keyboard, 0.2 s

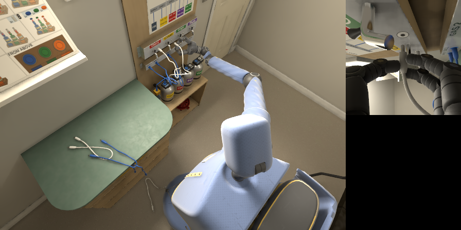R 74 923 1136, -94 -32 -14, -25 89 -37, 6, tips 0 -16 158, 15 14 161, -15 12 160. Base. Camera 1950, 4 88 48, 100 -5 0

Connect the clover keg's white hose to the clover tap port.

> a3 w2 x6
